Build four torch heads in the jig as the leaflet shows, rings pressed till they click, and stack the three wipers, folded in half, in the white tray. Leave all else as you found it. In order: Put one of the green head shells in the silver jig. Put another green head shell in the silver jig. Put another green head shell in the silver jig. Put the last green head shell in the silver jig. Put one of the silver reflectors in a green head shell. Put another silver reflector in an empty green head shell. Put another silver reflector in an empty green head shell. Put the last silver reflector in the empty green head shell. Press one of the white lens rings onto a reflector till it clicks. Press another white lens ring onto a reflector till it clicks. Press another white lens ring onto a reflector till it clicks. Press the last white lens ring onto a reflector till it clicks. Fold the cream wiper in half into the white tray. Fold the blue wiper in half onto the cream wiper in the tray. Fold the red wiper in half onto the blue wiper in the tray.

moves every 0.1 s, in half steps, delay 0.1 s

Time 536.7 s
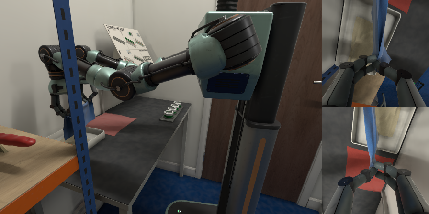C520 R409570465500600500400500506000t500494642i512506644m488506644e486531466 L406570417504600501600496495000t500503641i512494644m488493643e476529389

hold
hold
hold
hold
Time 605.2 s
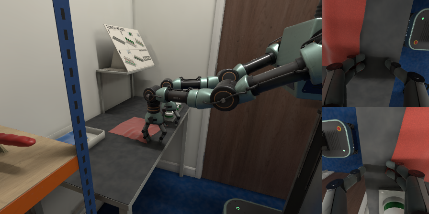C520 R518611484513599495407514533043t500470646i512530647m488531647e589539478 L496612441505600499594495467043t500530646i512471647m488470647e561541401

Rm500499501 Lm500501500
hold
Rm500499500
R506500500
Li500500499
R504498499500500500500t500498500i500501500m500501500 Lt500501500i500499499m500499500
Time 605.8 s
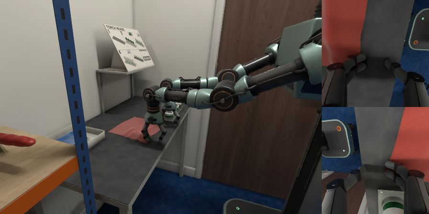C520 R518611484513599495407514533042t500470646i512529646m488530647e589539478 L496612441505600499594495467042t500530646i512471647m488471647e561541401

R504494499t500495500i500505500m500504500 L502494499t500505500i500494499m500495500
R504490499m500505500 L502490499i500495500m500494500
R501484502 L502482501
R499478504501500502500m500502500 L504478501m500498500
R494474513502502507500 L502474507501502502500
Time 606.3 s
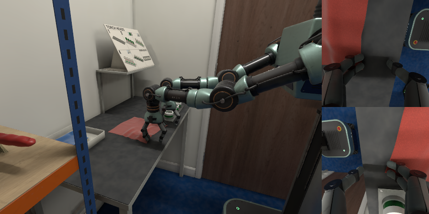C520 R518609484513599495407514533050t500466646i512533646m488534647e590540477 L496610441505600499594495467051t500534646i512467646m488466647e561542402

R488476520504502509500 L503474511
R483476524506502510500 L502474515501502502500
R481476526506502510500 L498472516501502504500
R484478523504500509500 L499476512
